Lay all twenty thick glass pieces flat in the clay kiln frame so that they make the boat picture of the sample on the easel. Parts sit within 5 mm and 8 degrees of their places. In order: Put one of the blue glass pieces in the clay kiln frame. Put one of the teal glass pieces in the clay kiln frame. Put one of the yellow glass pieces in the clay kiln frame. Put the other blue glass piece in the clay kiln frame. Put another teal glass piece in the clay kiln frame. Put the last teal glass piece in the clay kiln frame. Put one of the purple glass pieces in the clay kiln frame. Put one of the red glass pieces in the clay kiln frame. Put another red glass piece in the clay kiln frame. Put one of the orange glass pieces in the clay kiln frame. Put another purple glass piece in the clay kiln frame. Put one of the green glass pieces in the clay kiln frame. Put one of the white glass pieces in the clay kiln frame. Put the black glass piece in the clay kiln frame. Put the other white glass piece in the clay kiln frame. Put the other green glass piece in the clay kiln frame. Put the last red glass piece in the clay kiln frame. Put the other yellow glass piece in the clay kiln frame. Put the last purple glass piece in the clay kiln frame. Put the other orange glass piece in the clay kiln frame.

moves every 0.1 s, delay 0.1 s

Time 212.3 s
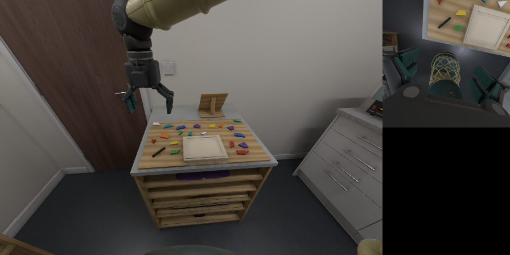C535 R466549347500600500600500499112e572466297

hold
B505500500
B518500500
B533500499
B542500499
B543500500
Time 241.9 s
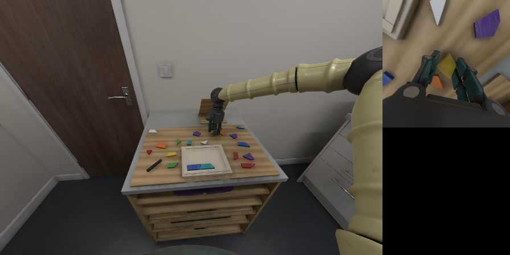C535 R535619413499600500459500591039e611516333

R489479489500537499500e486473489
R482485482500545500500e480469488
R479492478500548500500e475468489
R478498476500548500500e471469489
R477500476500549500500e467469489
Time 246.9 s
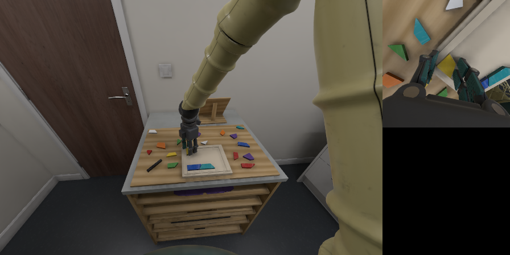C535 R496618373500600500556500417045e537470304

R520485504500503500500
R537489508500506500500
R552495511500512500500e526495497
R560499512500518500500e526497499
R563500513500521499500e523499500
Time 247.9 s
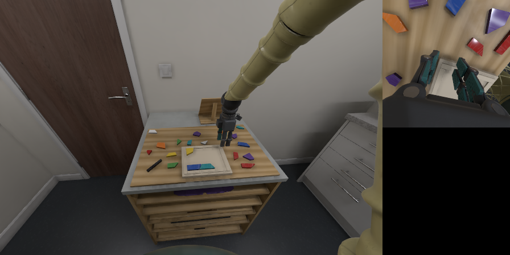C535 R549613384499600500504500400042e561468303

R557502512500519499500
R548502511500515499500
R531505507500509499500
R516507504
R506505501500501499500
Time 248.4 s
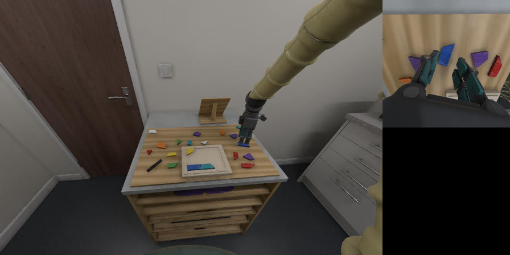C535 R573615389499600499478499402042e568471306

hold
R499500500
hold
hold
hold
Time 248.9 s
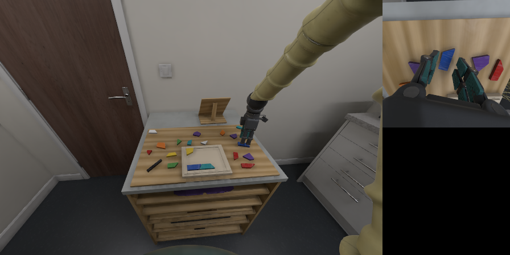C535 R575616390500600499477499403042e568471307

R499507500
R499516500
R500519501
R500516501e505507508
R500509499e505504505
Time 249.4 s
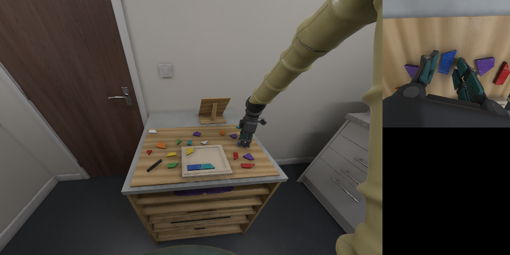C535 R575622390500600499477499403042e568474310

R500504499
hold
hold
R500500500501500500496
hold
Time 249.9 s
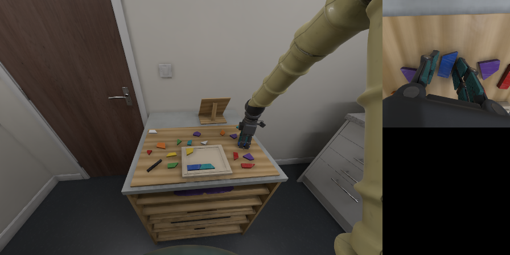C535 R575624390500600500477500403042e569475312

hold
R500500500500500500483
hold
hold
hold
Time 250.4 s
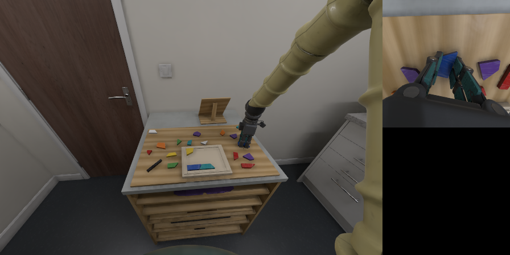C535 R575624390500600500477500403026e569475312

hold
R500500500500500500490
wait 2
R499498500
R499496500
R500492500
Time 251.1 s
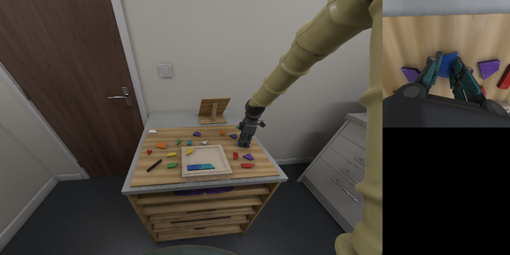C535 R575624390500600500477500403026e569475311

R500488500500498500500
R499483499500491500500
R498480498499482500500
R494479494499471500500
R488481488500462500500e526492479
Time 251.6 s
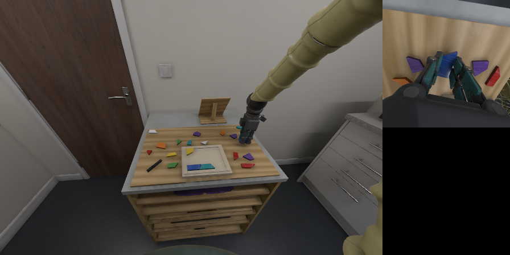C535 R574616390500600500497500400026e572472307

R482488483500455500500e531495480
R478495479500450500500e533499485
R477499478499448500500e533502488
R476500478499449500500e533505491
R476500478499449500500e533507492
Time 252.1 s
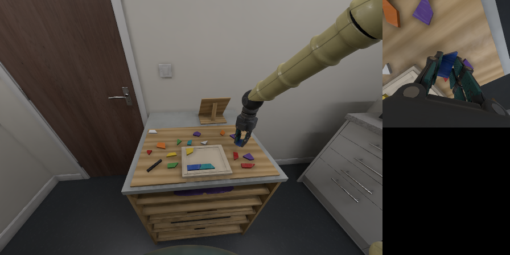C535 R564611379501600500577500437026e587469297

R476500478500449501500e533509494
R476501478500449501500e532511496
R476501477499448500500e531513499
R476500477499448500500e530515501
R477500478499449500500e528516503
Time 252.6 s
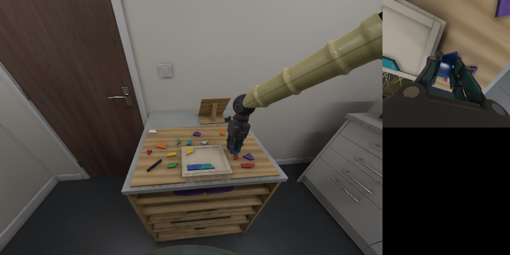C535 R550612367501600500595499530026e604474295

R477501478499449500500e526518505
R476501478499449501500e523518507
R477500479499450501500e520517508
R479500480500453500500e517517509
R482502482500462500500
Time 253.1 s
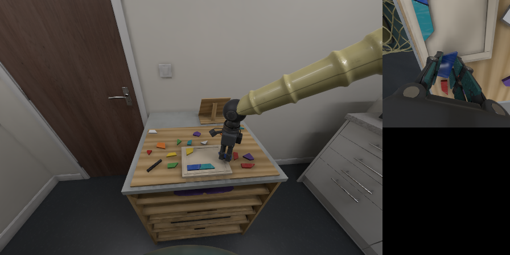C535 R538612355500600500529500596026e617483298

R484503485499472501500
R488505489499483501500
R492507493500492500500
R496506497
R498504499
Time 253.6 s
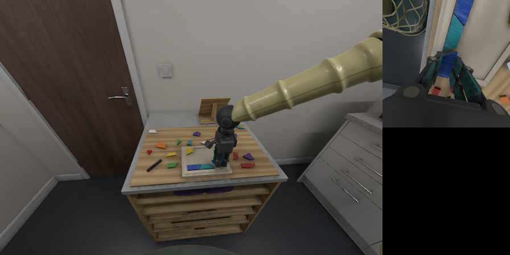C535 R531614348500600500491500600026e618487302

hold
hold
R500500500
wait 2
R500502500
R500504500
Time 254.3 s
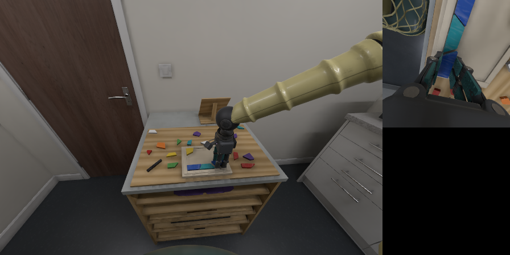C535 R531615348500600500491500600026e618487303

R499504500
R499502500
R500501500
R500502500
R500502500
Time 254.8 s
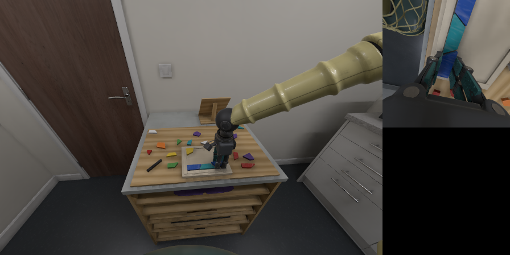C535 R531617348500600500491500600026e617488304

R500500500
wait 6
R499499499
hold
R499499499
hold
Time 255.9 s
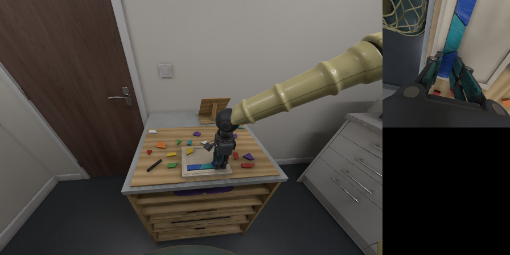C535 R531617348500600500491500600026e617487304

R499500500
hold
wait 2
R500500500500500500510
R500500500500500500505
hold
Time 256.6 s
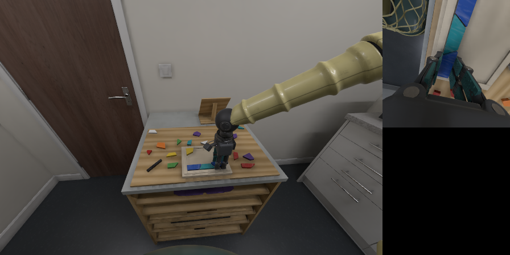C535 R531617348500600500491500600034e617487304

hold
hold
hold
hold
hold
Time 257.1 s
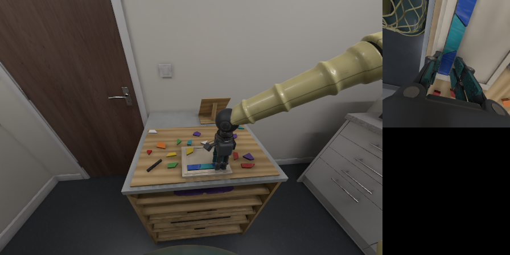C535 R531617348500600500491500600031e617487304

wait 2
R499494500
R497489502500499500500
R489487513500492500500
R480490525500483500503
R472496537499473500500
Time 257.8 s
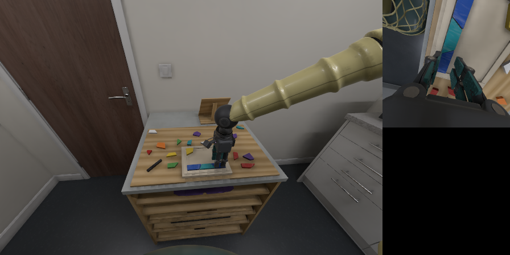C535 R529613351500600501486499599031e616487304

R467500543499465500500e484526541
R465502545500461500500e482529543
R464503546501460500503e479529541
R464502546501460500500e477529538
R465502545500461501500e476529535
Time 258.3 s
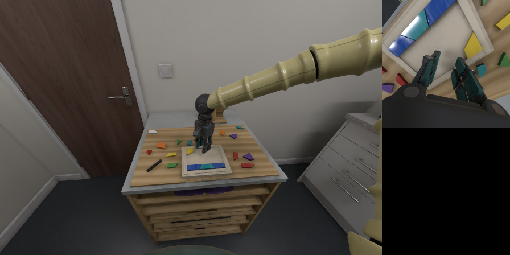C535 R510613376501600499424501565037e603503329

R469503540500463501500e478527530
R475504533501468501500e482524524
R483505521502480501500e488516515
R492506510501491500500e493509508
R497504503501497500500
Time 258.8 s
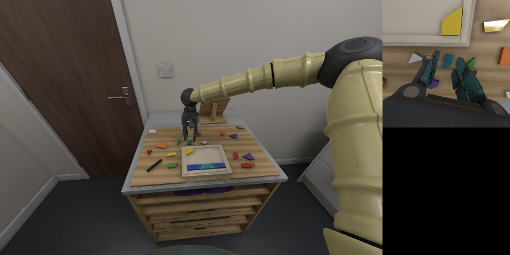C535 R496615393500600499401500517037e594514340

hold
hold
hold
R500508500
R500516500
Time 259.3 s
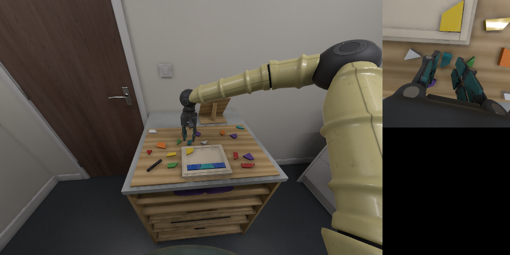C535 R496616393500600500401500515037e594514340

R500519500
R500516499
R500510499
R500504499
hold
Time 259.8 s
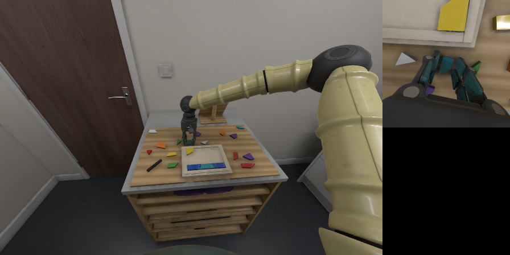C535 R496624393500600500401500515037e593517342

R499500500500499500500
R499500500500499500496
hold
R500500500500500500480
hold
